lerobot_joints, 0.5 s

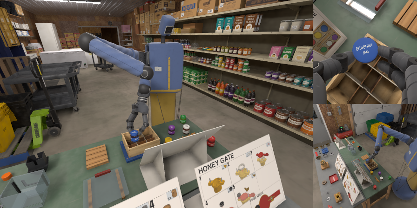R joints 113 30 -121 114 -72 -21 -66, 823 -185 959, 51 -19 -84, -50 -86 -10, 40, tips 0 -29 176, 15 31 179, -15 36 178. Torso joints 658. Base. Camera 1524 -40 1485, -90 -3 -44, -2 100 -2
{"j1.pos": 113.4, "j2.pos": 29.9, "j3.pos": -120.9, "j4.pos": 114.1, "j5.pos": -72.0, "j6.pos": -21.4, "j7.pos": -66.3, "grip.pos": 26, "thumb_x.pos": 0.0, "thumb_y.pos": -29.4, "thumb_z.pos": 176.0, "index_x.pos": 15.2, "index_y.pos": 30.9, "index_z.pos": 179.5, "middle_x.pos": -15.2, "middle_y.pos": 36.0, "middle_z.pos": 178.4, "t1.pos": 657.6, "forward.pos": 0.0, "left.pos": 0.0, "turn_left.pos": 0.0}

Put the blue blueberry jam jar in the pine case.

{"j1.pos": 108.7, "j2.pos": 29.8, "j3.pos": -123.2, "j4.pos": 112.6, "j5.pos": -69.6, "j6.pos": -26.6, "j7.pos": -66.1, "grip.pos": 17, "thumb_x.pos": 0.0, "thumb_y.pos": -17.8, "thumb_z.pos": 172.3, "index_x.pos": 15.2, "index_y.pos": 14.0, "index_z.pos": 175.5, "middle_x.pos": -15.2, "middle_y.pos": 36.0, "middle_z.pos": 178.5, "t1.pos": 657.6, "forward.pos": 0.0, "left.pos": 0.0, "turn_left.pos": 0.0}
